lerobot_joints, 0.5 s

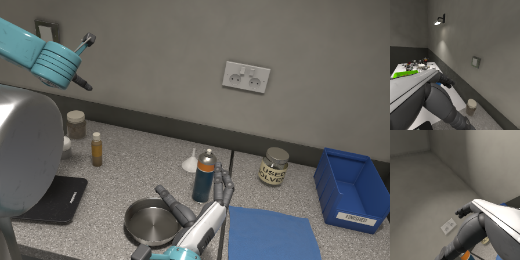R joints 44 22 -52 136 -21 -44 131, 452 45 279, 26 96 13, 90 -29 33, 96, tips 15 -12 123, 21 106 124, 4 106 125. L joints 21 140 13 138 -89 105 3, 352 455 323, 59 47 -66, 58 -81 -7, 96, tips 15 12 123, 21 -106 124, 4 -106 125. Torso joints 246. Camera 157 -303 662, 55 66 -52, 81 -57 13
{"right_j1.pos": 44.1, "right_j2.pos": 22.1, "right_j3.pos": -51.5, "right_j4.pos": 136.1, "right_j5.pos": -20.7, "right_j6.pos": -43.9, "right_j7.pos": 131.0, "right_grip.pos": 100, "right_thumb_x.pos": 15.0, "right_thumb_y.pos": -12.0, "right_thumb_z.pos": 123.1, "right_index_x.pos": 21.2, "right_index_y.pos": 105.6, "right_index_z.pos": 124.3, "right_middle_x.pos": 4.0, "right_middle_y.pos": 106.3, "right_middle_z.pos": 125.3, "left_j1.pos": 20.5, "left_j2.pos": 139.6, "left_j3.pos": 13.1, "left_j4.pos": 138.3, "left_j5.pos": -89.0, "left_j6.pos": 105.2, "left_j7.pos": 3.2, "left_grip.pos": 100, "left_thumb_x.pos": 15.2, "left_thumb_y.pos": 12.0, "left_thumb_z.pos": 123.1, "left_index_x.pos": 21.2, "left_index_y.pos": -105.7, "left_index_z.pos": 124.2, "left_middle_x.pos": 4.1, "left_middle_y.pos": -106.2, "left_middle_z.pos": 125.3, "t1.pos": 245.7}

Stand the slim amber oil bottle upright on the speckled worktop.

{"right_j1.pos": 44.1, "right_j2.pos": 22.1, "right_j3.pos": -51.6, "right_j4.pos": 136.1, "right_j5.pos": -20.7, "right_j6.pos": -43.9, "right_j7.pos": 130.9, "right_grip.pos": 100, "right_thumb_x.pos": 15.0, "right_thumb_y.pos": -12.0, "right_thumb_z.pos": 123.1, "right_index_x.pos": 21.2, "right_index_y.pos": 105.6, "right_index_z.pos": 124.3, "right_middle_x.pos": 4.0, "right_middle_y.pos": 106.3, "right_middle_z.pos": 125.3, "left_j1.pos": 18.8, "left_j2.pos": 137.2, "left_j3.pos": 11.6, "left_j4.pos": 138.9, "left_j5.pos": -93.8, "left_j6.pos": 102.2, "left_j7.pos": 1.0, "left_grip.pos": 100, "left_thumb_x.pos": 15.2, "left_thumb_y.pos": 10.5, "left_thumb_z.pos": 123.3, "left_index_x.pos": 21.2, "left_index_y.pos": -103.2, "left_index_z.pos": 125.4, "left_middle_x.pos": 4.1, "left_middle_y.pos": -104.6, "left_middle_z.pos": 125.2, "t1.pos": 245.7}
